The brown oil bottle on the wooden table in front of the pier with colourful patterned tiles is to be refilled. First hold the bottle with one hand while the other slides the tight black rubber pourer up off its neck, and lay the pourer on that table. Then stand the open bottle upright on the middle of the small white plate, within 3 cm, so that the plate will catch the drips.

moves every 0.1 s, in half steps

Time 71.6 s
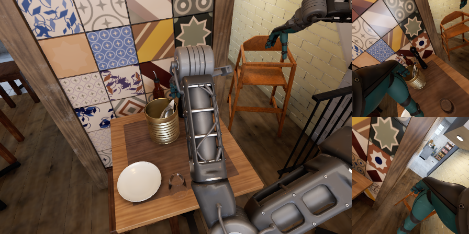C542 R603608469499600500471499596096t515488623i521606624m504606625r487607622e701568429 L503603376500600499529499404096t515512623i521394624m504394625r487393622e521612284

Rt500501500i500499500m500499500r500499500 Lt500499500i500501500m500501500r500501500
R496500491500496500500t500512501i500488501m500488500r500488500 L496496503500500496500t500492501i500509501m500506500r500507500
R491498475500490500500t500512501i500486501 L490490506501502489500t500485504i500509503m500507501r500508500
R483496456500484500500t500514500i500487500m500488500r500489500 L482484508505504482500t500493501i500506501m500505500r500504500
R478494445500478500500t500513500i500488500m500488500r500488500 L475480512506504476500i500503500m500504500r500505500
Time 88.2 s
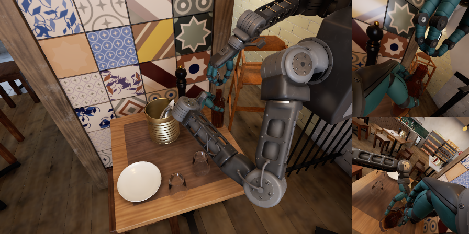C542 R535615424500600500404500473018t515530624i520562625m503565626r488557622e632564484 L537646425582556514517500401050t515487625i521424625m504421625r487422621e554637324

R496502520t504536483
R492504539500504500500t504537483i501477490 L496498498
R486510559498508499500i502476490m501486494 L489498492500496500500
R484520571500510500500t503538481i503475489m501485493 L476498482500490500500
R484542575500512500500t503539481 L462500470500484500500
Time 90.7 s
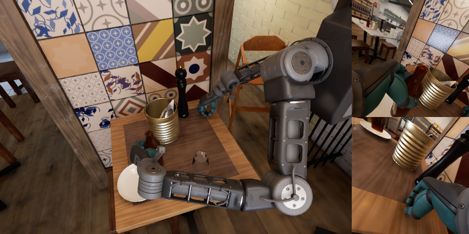C542 R528688457499600500400499498012t516533624i521555624m498564625r487556622e638617477 L468649373532556577592500461050t515487625i521424625m504421625r487422621e564634319

Rr501498499
Rt502538480m507476488r501497499
hold
R504506505t501521492i501490496m505486494r501498499 L495498497500496500500
R502500501t501500500i500501500m499499500r501500500 L487500491498492499500
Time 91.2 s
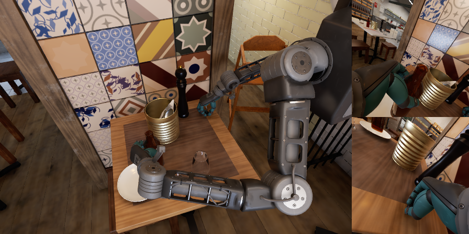C542 R528688457499600500400499498014t515532624i519555624m500565625r487555622e638617477 L468649373531556577593500462050t515487625i521424625m504421625r487422621e564634319

R501498498t500499500i500503500m497501500r500503500 L477500480497488501500
R499498497t500497499i499505500m498503499r500505500 L466500475497486501500
Rt500490499i499512500m500509499r499517499 L459500471497482501500
Rt500483500i500522501m503515499r500525499 L453500465497480501500
Rt500487501i501523501m504514499r500522499 L453504465497480501500
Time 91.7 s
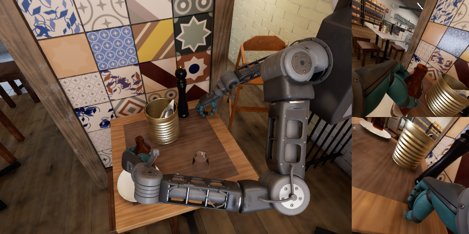C542 R528687457500600500400500498037t515521624i519570625m498577625r486572621e638617477 L459650366520558579597500475050t515487625i521424625m504421625r487422621e561633318

Rt500494501i502514500m505506500r501511499 L458512468497482501500
Ri502501500m504497500r501500500 L468520476497484501500
Ri501496501m502494501r501496501 L477526483497488501500
R500492500 L486530492
R500478500i500498500 L495528497
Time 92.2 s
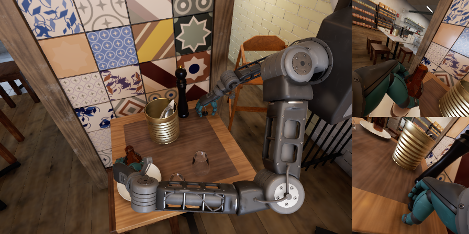C542 R528687457500600500400500498049t515515624i521579626m504579625r487580622e638617477 L451656361511559580599500487050t515487625i521424625m504421625r487422621e559635320

R499462502 L498522499
R499446502 L500516500
R500430500 L500510500
R506416501
R520412502e520468534
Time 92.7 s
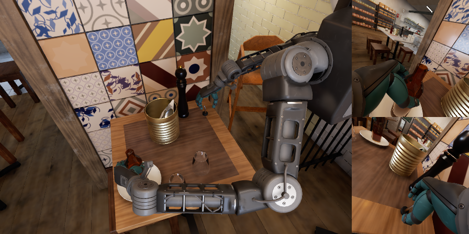C542 R529671457500600500400500498048t515515624i521578625m504578625r487579622e639610482 L451659361511559580599500487050t515487625i521424625m504421625r487422621e559636321

R536416501e533476536
R545426502
R547438501
R543450501
R536460501
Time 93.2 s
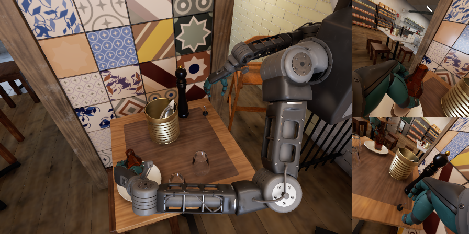C542 R539653457500600500400500498048t515515624i521578625m504578625r487579622e648604491 L451659361511560580599500487050t515487625i521424625m504421625r487422621e559636321

R524474502
R511488501
R503498499 Lt501454484i499527493m501515497r502506500
hold
hold
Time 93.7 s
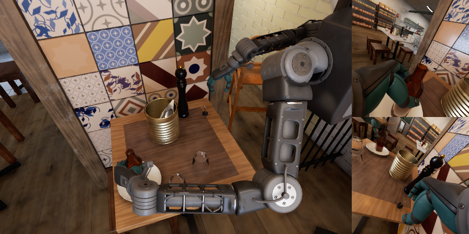C542 R542650458500600500400500498048t515515624i521578625m504578625r487579622e651602493 L451659361510560580599500487050t515487625i521424625m504421626r488422622e559636321

R500500500
L500502500t500464491i499521495m501511497r501505499
Lt500487498i499507499m500504499r500502500
Lt500501500i500499500m500499500r500499500
Lt500503500i500497500m500497500r500496500
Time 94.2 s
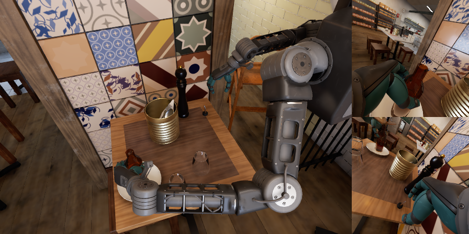C542 R542650458500600500400500498048t515515624i521578625m504578625r487579622e651602493 L450659361510560580599500487053t516489624i521423625m505420626r488422622e559636321

L502502501t500504500i500495500m500495500r500494500
Lt500514499i500483500m500483500r500486500
Lt500515499i500481500m499483500r500484500
Lt500509500i500489500m499491500r500489500
Lt500502500m499499499
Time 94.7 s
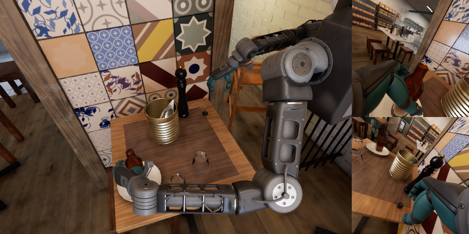C542 R542650458500600500400500498048t515515624i521578625m504578625r487579622e651602493 L451660361511560580599500487087t515505624i521403625m504402626r488404622e559636321

Lt500498501
L499500497
L497498480
L494496460
L492492439
L490488426
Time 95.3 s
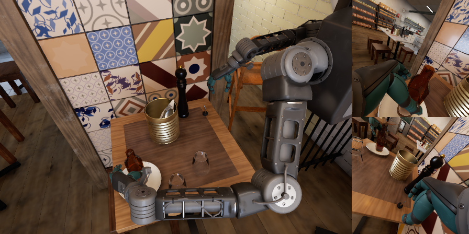C542 R542650458500600500400500498048t515515624i521578625m504578625r487579622e651602493 L450659353510560580599500487084t515503625i521404626m504404625r488403622e558634320

L490480415
L489472412
L490468419e477466476
L491466433e480466478
L495470447
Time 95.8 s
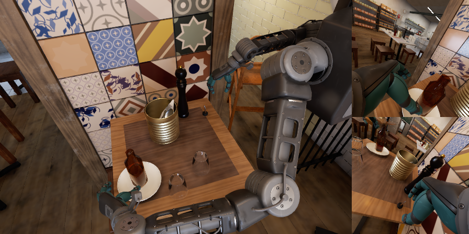C542 R542650457500600500400500498048t515515624i521578625m504578625r487579622e651602493 L447652333511560580599500487084t515503625i521404626m504404625r488403622e552627315

L497476460
L496486477
hold
hold
L502500501
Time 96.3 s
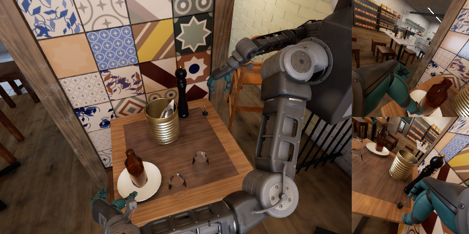C542 R542650458500600500400500498048t515515624i521578625m504578625r487579622e651602493 L446648327511560580599500487084t515503625i521404626m504404625r488403622e549624313

hold
hold
hold
hold
hold
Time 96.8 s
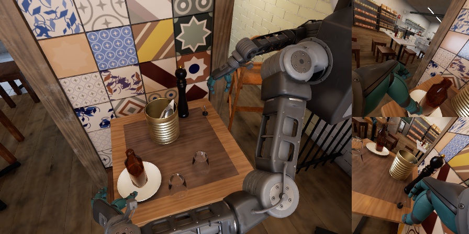C542 R542650458500600500400500498048t515515624i521578625m504578625r487579622e651602493 L446648327511560580599500487084t515503625i521404626m504404625r488403622e550624313

hold
hold
hold
hold
hold
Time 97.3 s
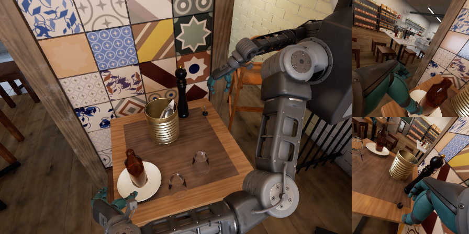C542 R542650458500600500400500498048t515515624i521578625m504578625r487579622e651602493 L446648327511560580599500487084t515503625i521404626m504404625r488403622e550624313

done
